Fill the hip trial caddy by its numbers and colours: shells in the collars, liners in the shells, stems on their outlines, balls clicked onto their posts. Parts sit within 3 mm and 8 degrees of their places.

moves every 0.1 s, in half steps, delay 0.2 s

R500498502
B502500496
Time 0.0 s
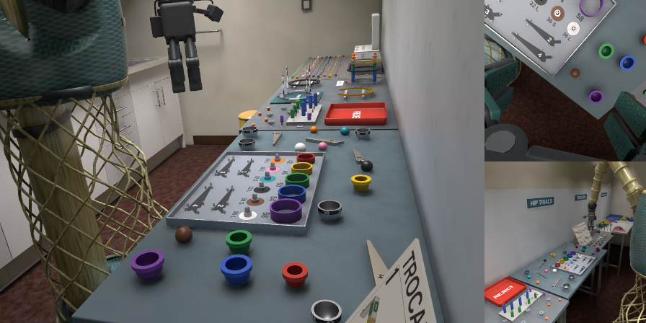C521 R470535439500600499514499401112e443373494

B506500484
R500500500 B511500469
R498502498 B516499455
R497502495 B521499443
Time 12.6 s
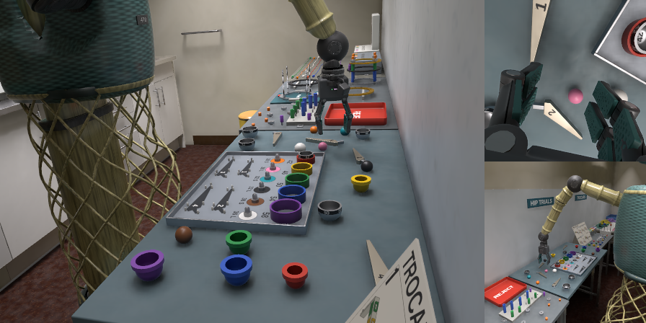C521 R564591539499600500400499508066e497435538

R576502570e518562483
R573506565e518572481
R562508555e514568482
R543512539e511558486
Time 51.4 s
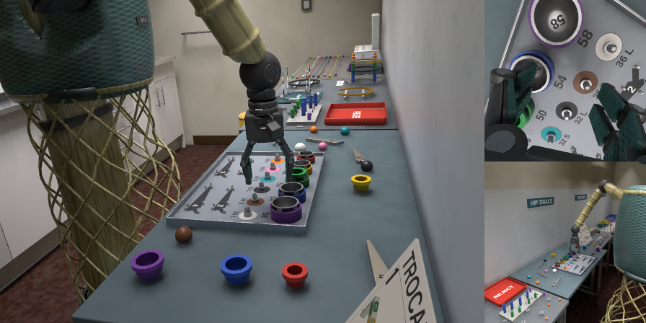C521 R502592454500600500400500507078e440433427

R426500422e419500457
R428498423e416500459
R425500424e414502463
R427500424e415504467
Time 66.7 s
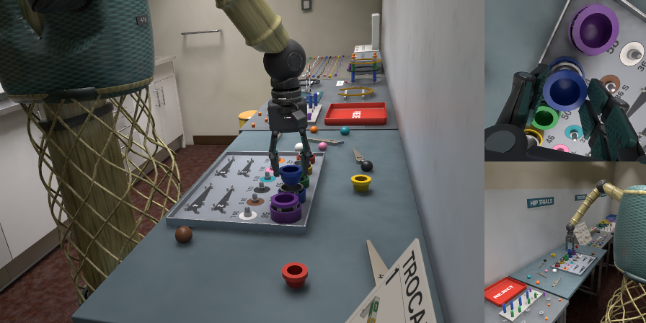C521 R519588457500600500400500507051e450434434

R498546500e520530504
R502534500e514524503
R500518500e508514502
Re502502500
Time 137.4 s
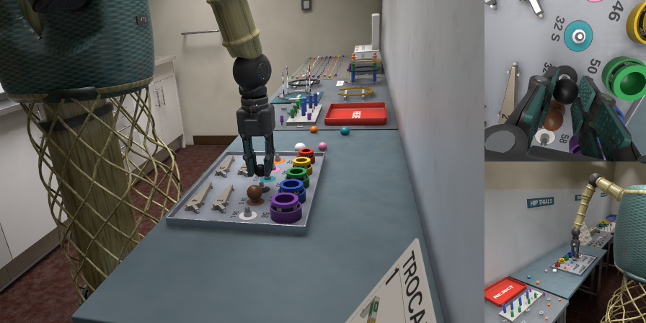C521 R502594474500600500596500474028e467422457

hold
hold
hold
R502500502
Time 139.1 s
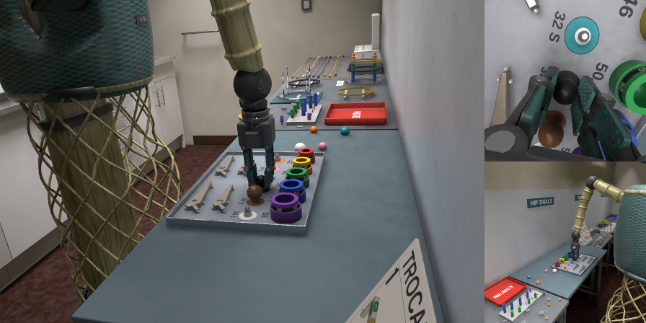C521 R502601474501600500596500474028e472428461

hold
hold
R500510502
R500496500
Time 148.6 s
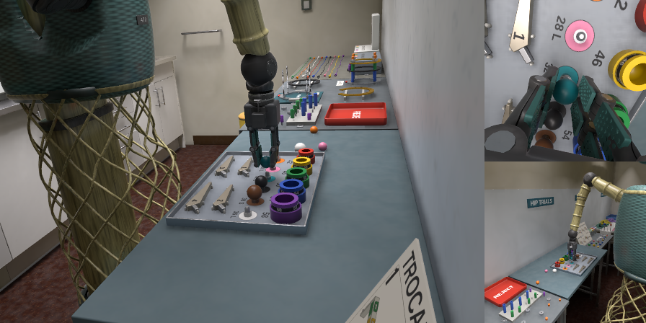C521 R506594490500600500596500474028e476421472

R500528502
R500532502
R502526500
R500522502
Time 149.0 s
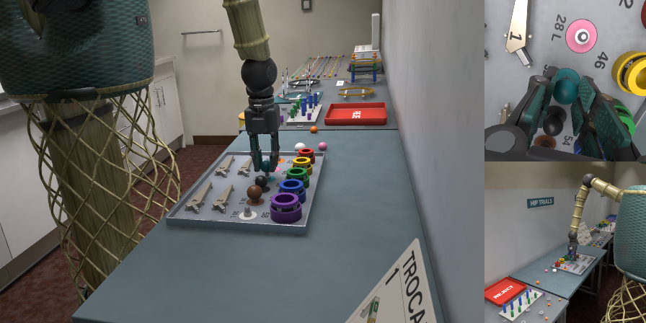C521 R506599490500600500596500473028e479425474

R500520502
R500522502
R500530502
hold
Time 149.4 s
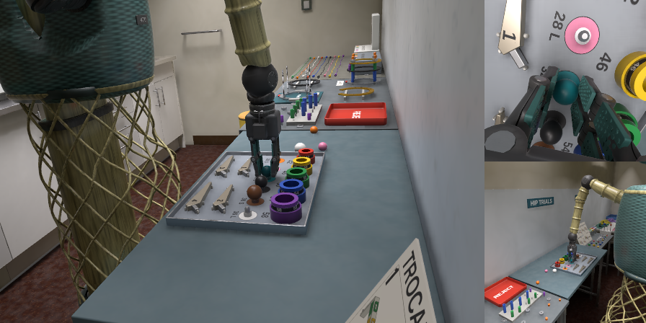C521 R506601490500600500596500474028e480427475

R500528502
hold
hold
R500508502
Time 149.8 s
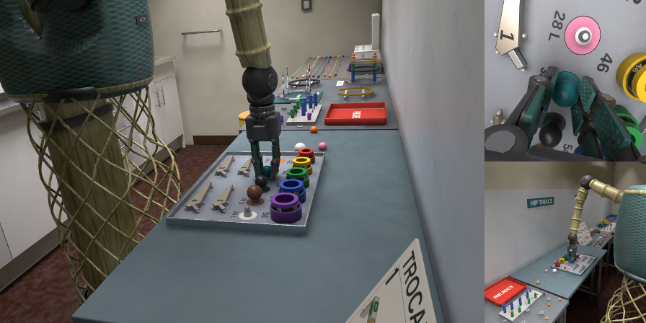C521 R506602490500600500597500474028e482428476

R500498500
R500496500
hold
hold
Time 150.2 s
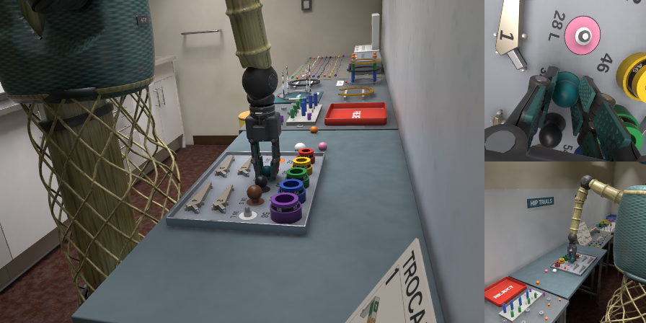C521 R506602490500600500596500474028e482427477

R502494502500500500520
hold
R500496502
hold
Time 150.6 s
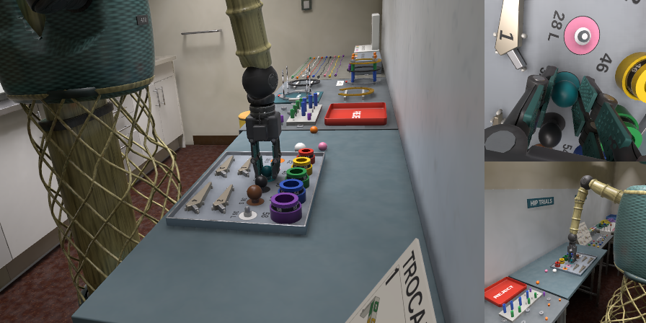C521 R507602490500600500597500474040e482427477

R498490500
R500470500
R505446505
R513428515
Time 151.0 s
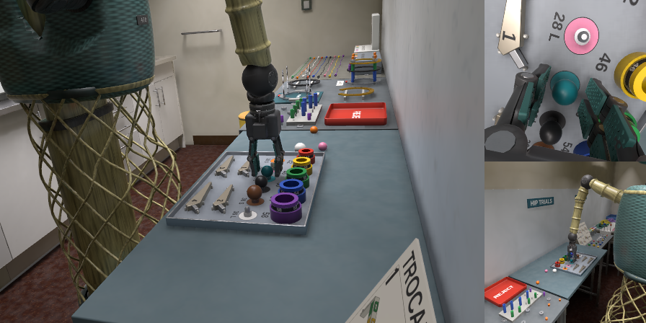C521 R506600490500600500596500474048e481426476

R528434536e468464477
R548462558e496492501
R563488574
R568500581
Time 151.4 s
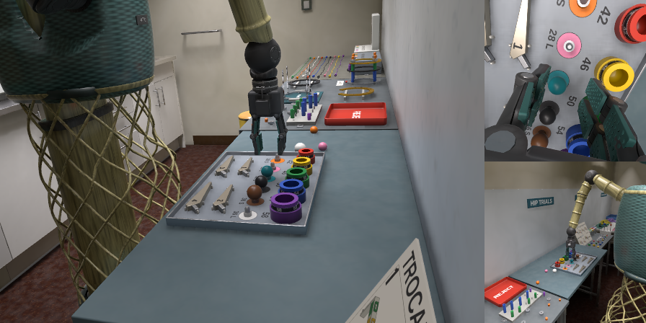C521 R513586497501600500596499474048e474417473

R568500581
R566498578
R565500576
R566500576e530532536
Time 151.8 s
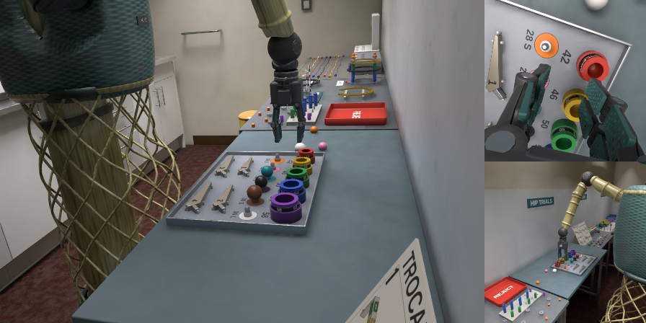C521 R525586512500600500596500474048e480421479

R568504579
R566504578
R563510576
R560518569
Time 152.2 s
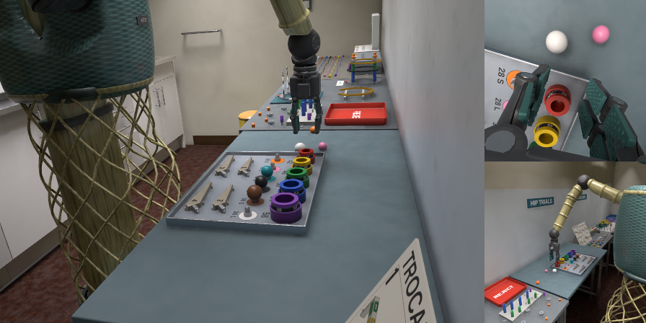C521 R540587529500600500596500474048e486427488

R546526554
R530530534
R513524515
R503510505
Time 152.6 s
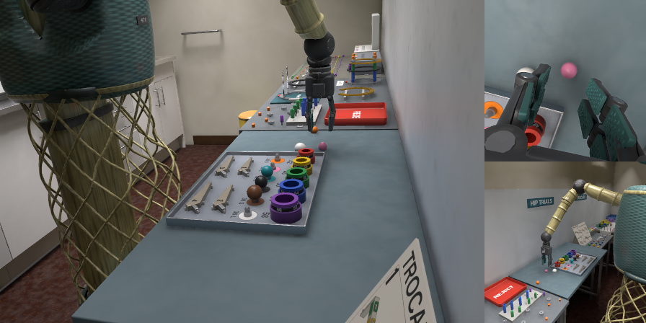C521 R552591543500600500596500474048e493436498

hold
hold
R500500500
R500504500
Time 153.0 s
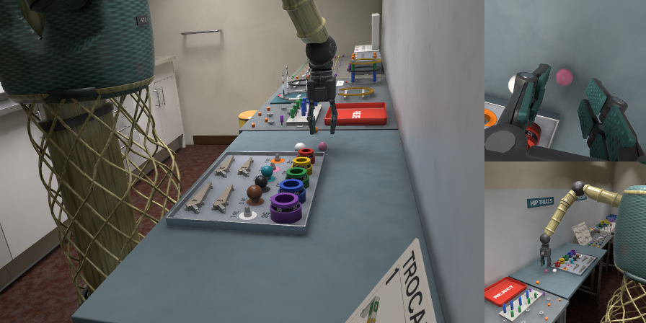C521 R553593544500600500596500474048e494439500

R498516502e505516497
R498532502
R500546500
R500554502
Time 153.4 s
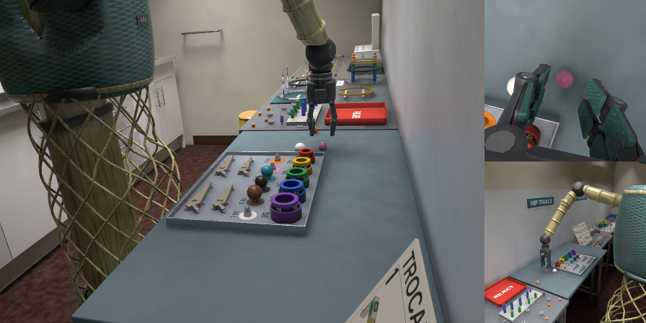C521 R552597544500600500597500474048e495442500

R498542502
R498528500
R500512500
hold
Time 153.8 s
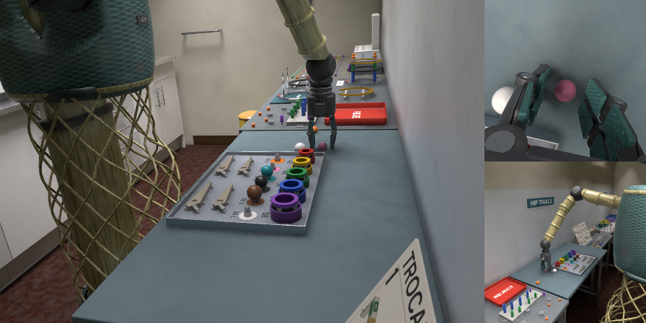C521 R552605544500600500596500474048e497448502

hold
hold
hold
R500500500500500500460
R500500500500500500460
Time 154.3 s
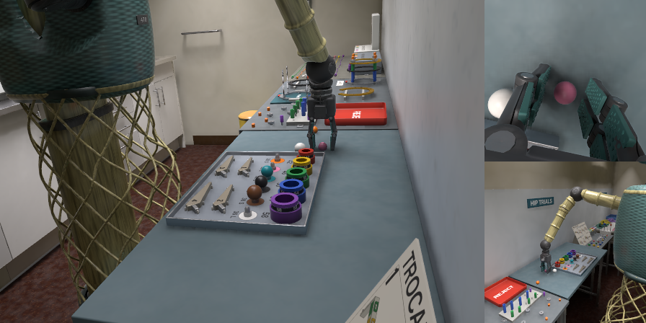C521 R552606544500600500596500474048e498449502

R500500500500500500460
R500500500500500500476
R500496500
R500476500
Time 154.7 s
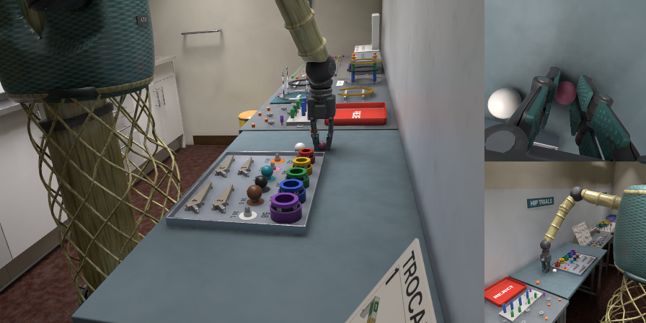C521 R552606544500600500596500474023e498450502

R496454497
R481436484
R460432466e471432462
R441450446
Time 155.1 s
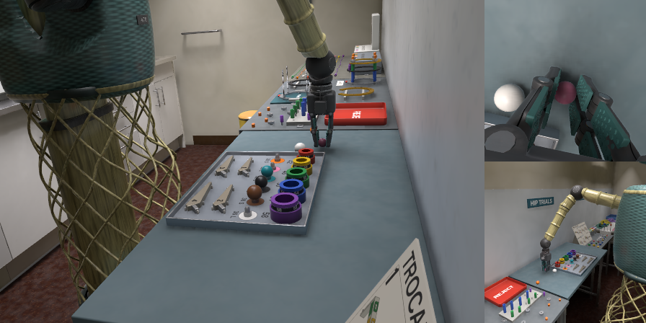C521 R552602544500600500596500474023e497445502

R426476430
R421494425
R423498428
R420500429
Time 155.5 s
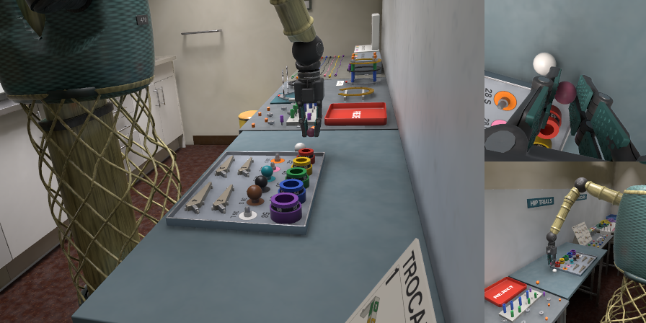C521 R540591533501600500596499474023e490431494

R420502429e476472467
R424506430e479480471
R431512435e485484483
R448518453e496494497
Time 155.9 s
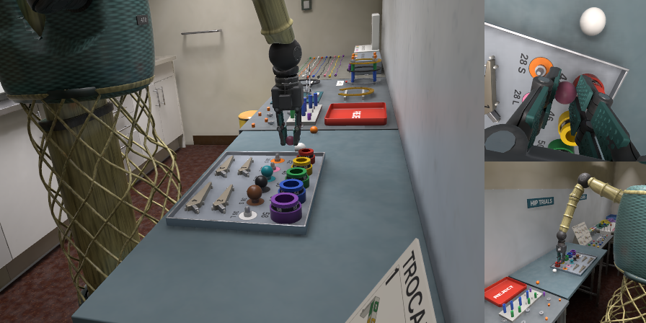C521 R523591517501600500596499474023e484423487

R467518471e504502503
R484512487e505504505
Re502502502
hold
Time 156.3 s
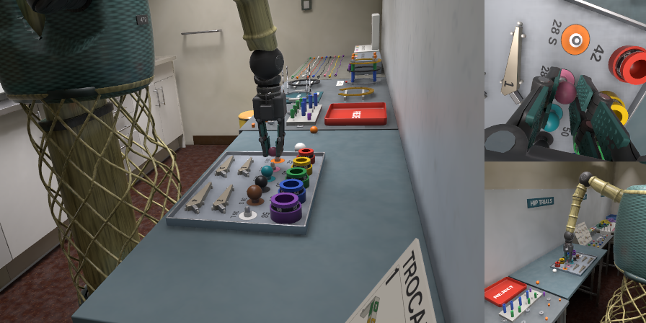C521 R511595506500600500596500474023e483422486

hold
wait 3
R502500502
hold
hold
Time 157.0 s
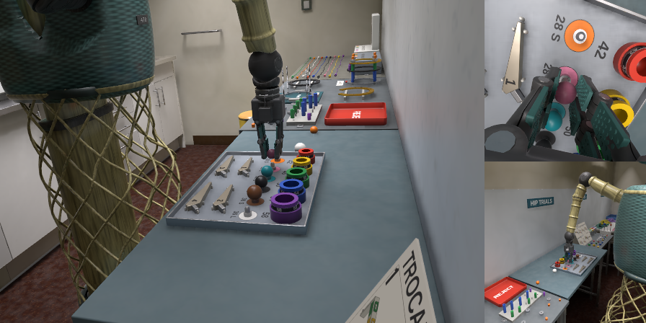C521 R511595506500600500596500474023e483422486

hold
R498514502
R498528502
R500532500
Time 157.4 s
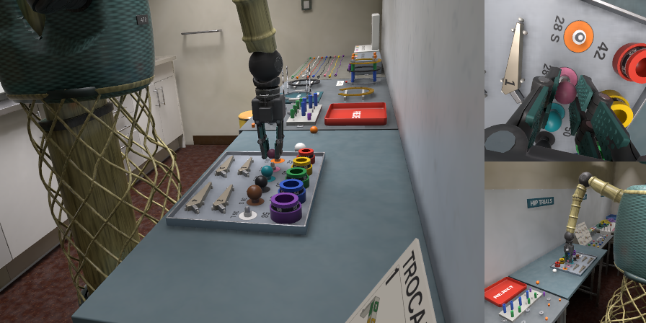C521 R511595506500600500596500474023e483422486

R500526500
R498522500
R498520502
R500522502
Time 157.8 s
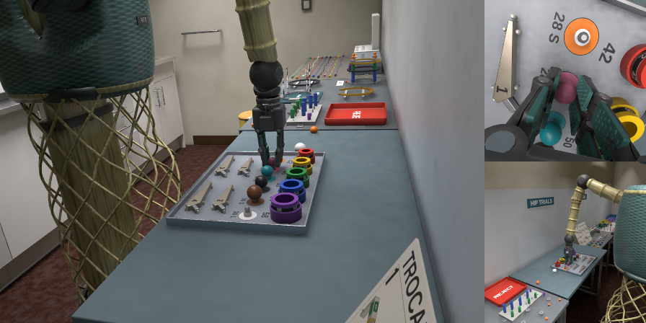C521 R511602506500600500596500474023e487426489

R500530502
hold
R500528502
hold
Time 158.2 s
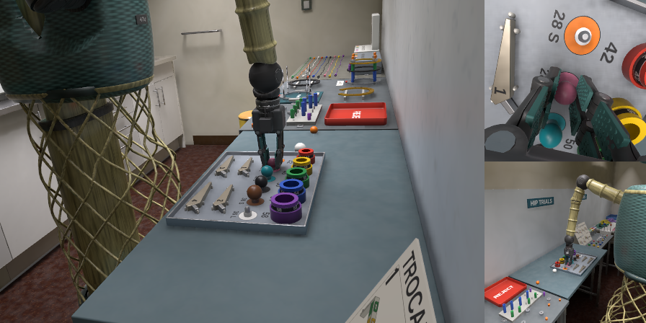C521 R511603506501600499596499473024e488428491

hold
R500508502
R500498502
R500496502
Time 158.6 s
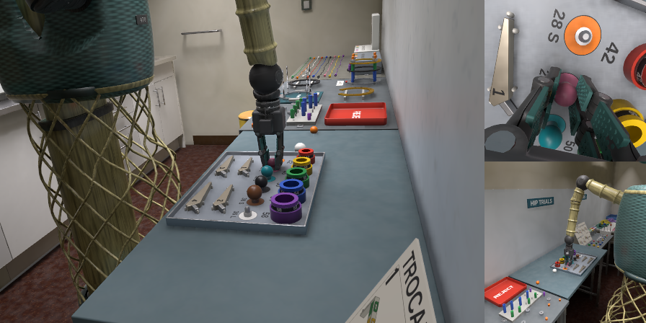C521 R511603506501600499596499473023e488428492

hold
R500494502
hold
R500494502502500502525
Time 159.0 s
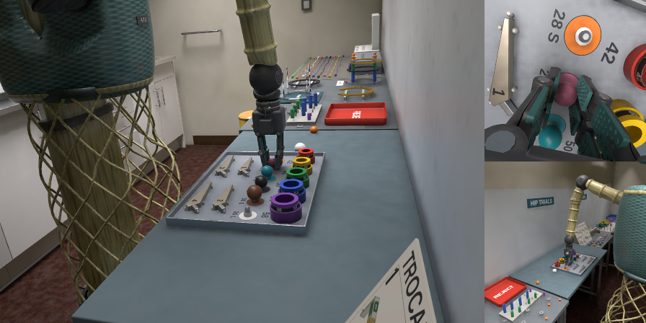C521 R511603506500600500596499474023e488428492

hold
R500496502500500500500
hold
R500498502
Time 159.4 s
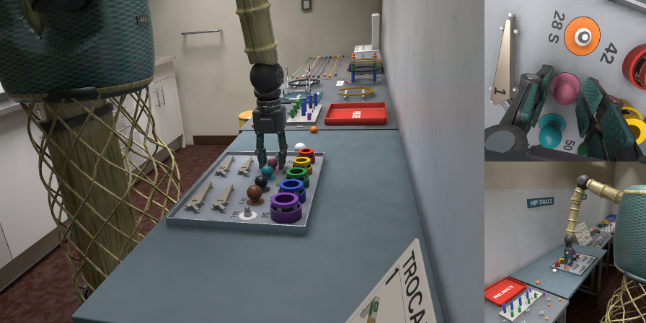C521 R511602506500600500596500473048e487428489

R500478500
R501456504
R514446531
R530450563
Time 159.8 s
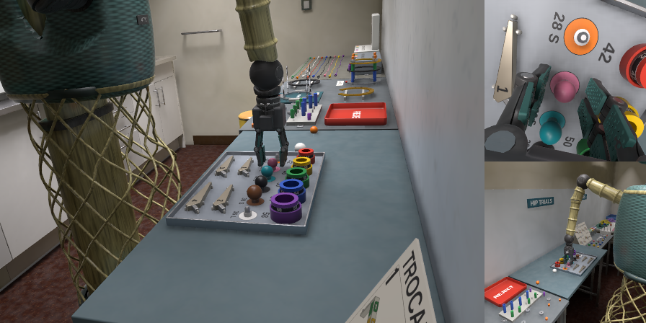C521 R511599506500600500596500473048e487426490

R542468586
R549486593
R547498595e522520541
R547500595
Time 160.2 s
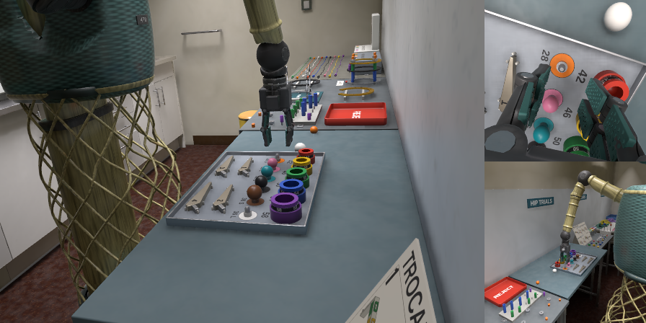C521 R519591523500600499596500474048e486420495

R547500595
R546500597
R548500597
R548500597
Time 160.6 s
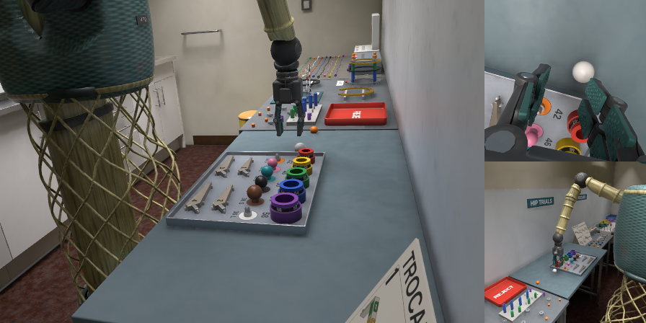C521 R528591541500600499596500474048e490424502

R547500595e519532547
R547500595
R548500595
R548502597
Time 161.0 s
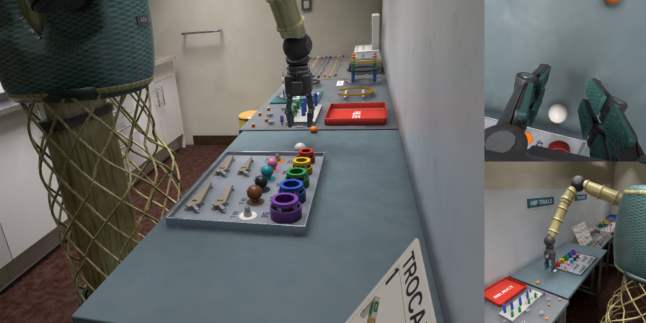C521 R539591562499600499596500473048e494430514

R545504592
R541506583e513540545
R532508563e510538531
R520512543e509536514
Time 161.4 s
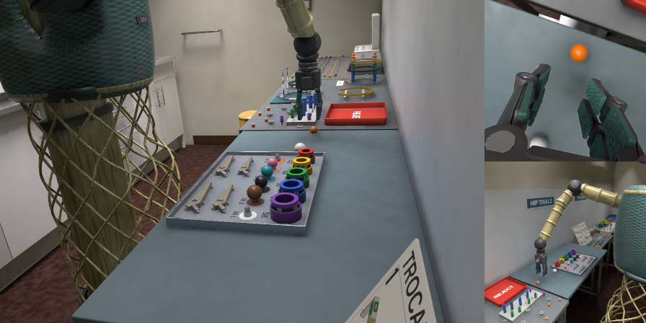C521 R549591582499600499596500474048e498438526

R510508520
hold
hold
hold
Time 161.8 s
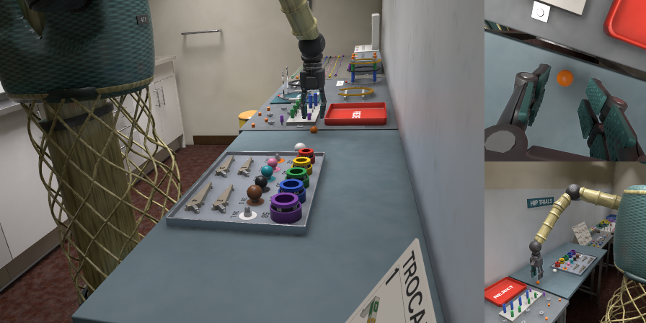C521 R553593590500600500596500473048e500445530

R500500500
hold
R500508500
R498524498
R498540498e508538491
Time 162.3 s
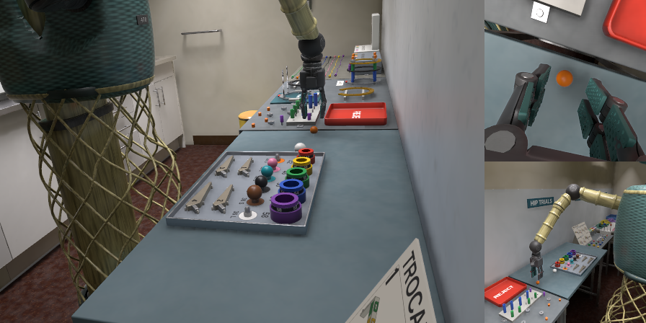C521 R553593590500600500596500474048e500445530

R498552498e510556480
R498550498e509552485
R500536500
R500520502
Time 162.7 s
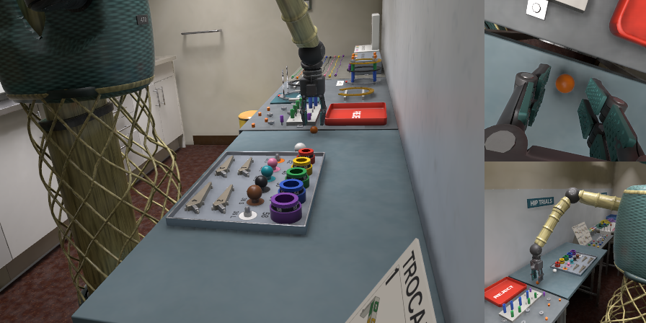C521 R553601589500600500596500474048e501453528

hold
hold
hold
hold
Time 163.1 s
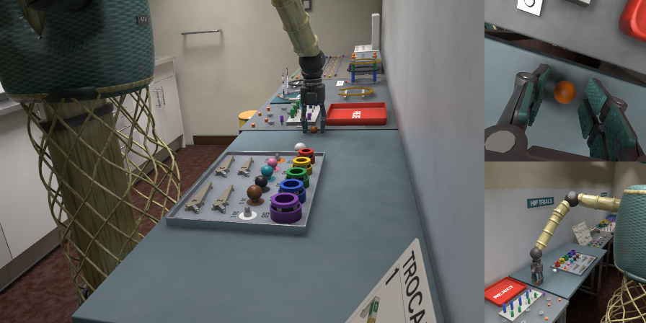C521 R553606590500600500596500474048e502458528

hold
R500500500500500500460
R500500500500500500460
R500500500500500500460
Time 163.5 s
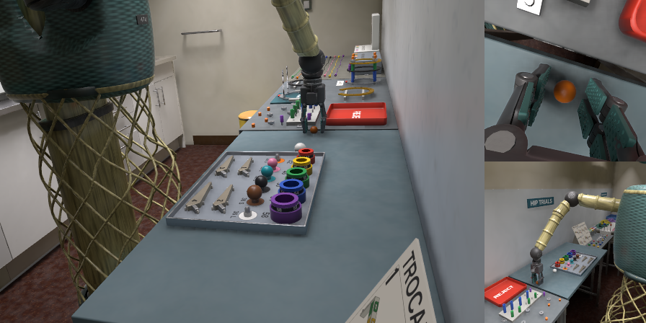C521 R553606589500600500596500474048e502458528

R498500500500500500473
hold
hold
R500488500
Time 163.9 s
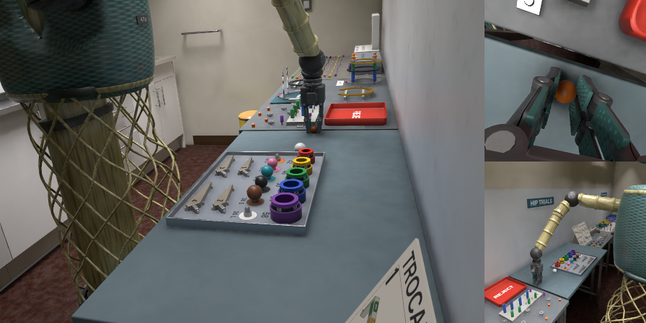C521 R553606589500600500596500474023e502458528

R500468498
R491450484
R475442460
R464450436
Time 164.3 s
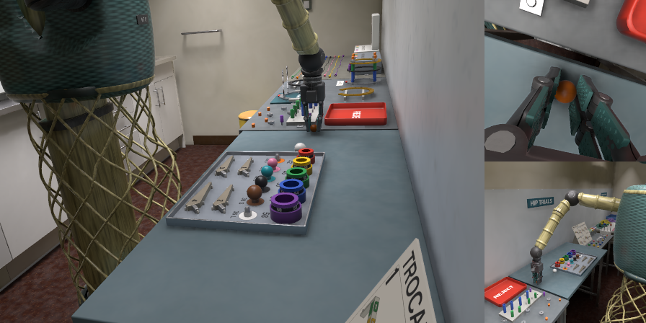C521 R553603589500600500596500474023e502455528

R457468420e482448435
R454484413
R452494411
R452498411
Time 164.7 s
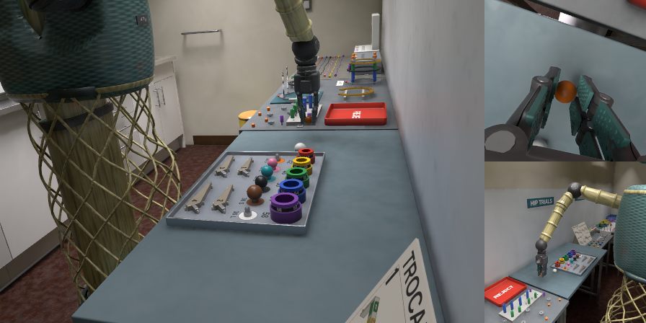C521 R546593577501600500596499474024e498441518

R450500413e480470445
R450500411
R450500411
R452500411
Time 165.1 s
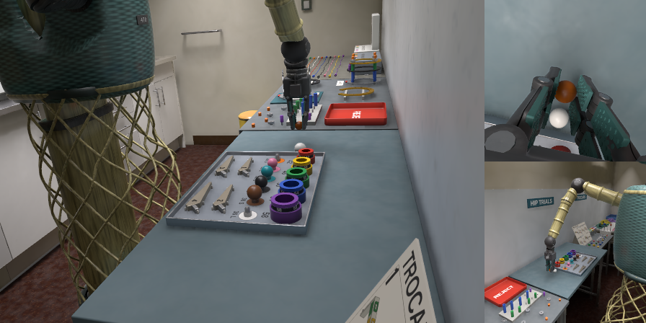C521 R535592558500600500596500474023e494433507

R450500413e478478449
R454502415e479482451
R455506418e480484457
R463510431e486490469
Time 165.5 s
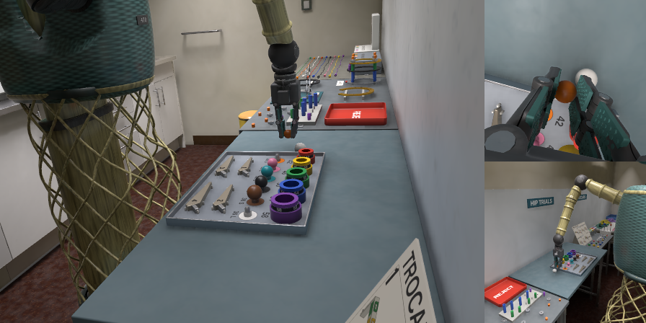C521 R524592538500600500596500474023e489427496

R472510454
R485508475
R494506489
hold
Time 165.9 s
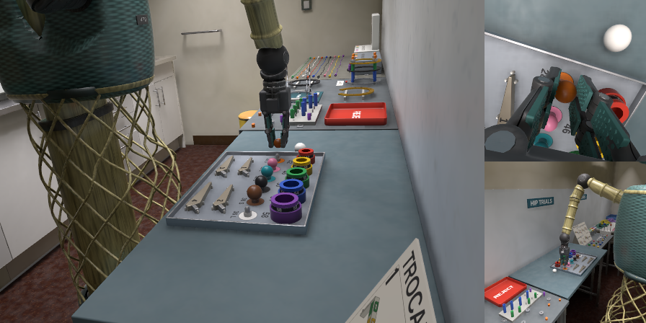C521 R516594524500600500596500474023e486425490

hold
hold
R500514500
R498528498
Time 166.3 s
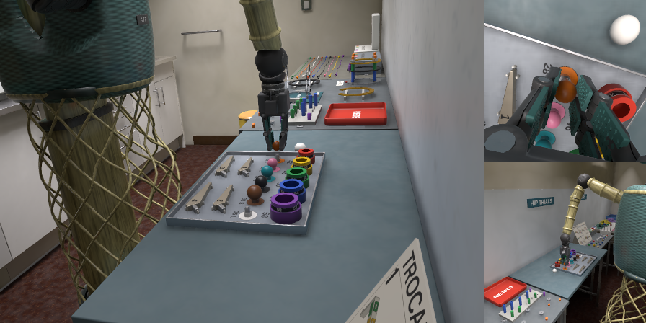C521 R515595522500600500596500474023e486425489

R498532498
R500526500
R500522502
R500520502
